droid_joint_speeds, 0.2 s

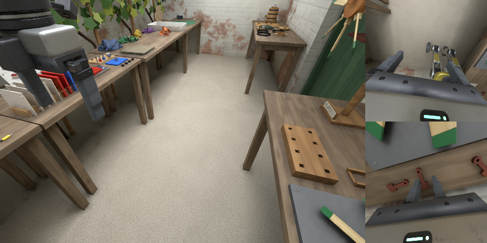R joints 73 88 -102 54 -73 66 -128, 277 -698 73, 0 -1 -100, 100 1 0, 30. L joints 5 120 23 127 -50 93 -138, 277 294 376, 0 0 -100, 0 -100 0, 110. Torso joints 450. Base. Camera 120 29 534, 73 26 -63, 34 -94 0

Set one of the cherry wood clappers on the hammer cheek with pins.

[-0.24, -0.12, -0.12, -0.51, 0.48, -0.09, -0.77, 0.73, 0.00, 0.00, 0.00, 0.00, 0.00, 0.00, 0.00, 0.00, 0.000, 0.000, 0.000, 0.00]
